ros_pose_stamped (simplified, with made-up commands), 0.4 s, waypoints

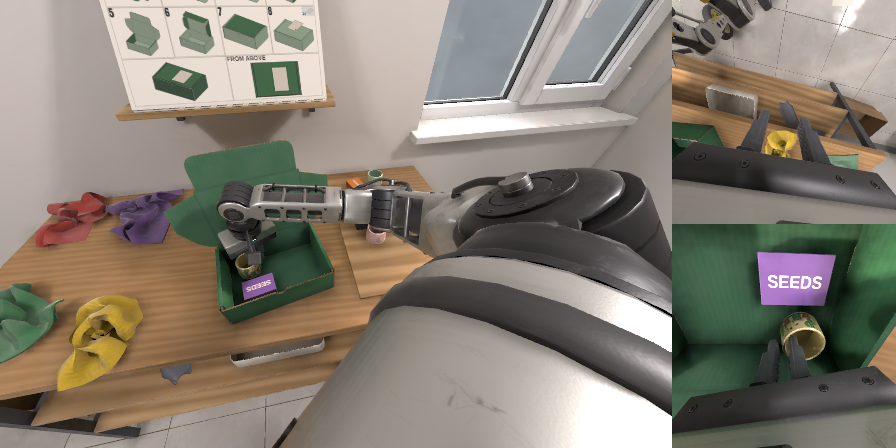R 490 -203 48, 17 -3 -98, 20 98 0, 14. L 368 273 170, 10 -19 -98, 63 77 -9, 40. Base. Head -49 45. Camera 93 -61 533, 46 -53 -71, -75 -66 0
right_pose: {position: {x: 0.4900, y: -0.2030, z: 0.0477}, orientation: {x: 0.098, y: 0.991, z: -0.007, w: 0.087}}
right_gripper: {position: 0.0140}
left_pose: {position: {x: 0.3680, y: 0.2731, z: 0.1701}, orientation: {x: 0.331, y: 0.937, z: -0.075, w: 0.081}}
left_gripper: {position: 0.0403}
base: {forward: 0.0000, left: 0.0000, turn_left: 0.000}
head: {pan: -0.854, tilt: 0.786}

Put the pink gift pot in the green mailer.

right_pose: {position: {x: 0.4901, y: -0.2029, z: 0.0656}, orientation: {x: 0.098, y: 0.991, z: -0.007, w: 0.087}}
left_pose: {position: {x: 0.3681, y: 0.2730, z: 0.1702}, orientation: {x: 0.331, y: 0.937, z: -0.075, w: 0.081}}
head: {pan: -0.851, tilt: 0.786}
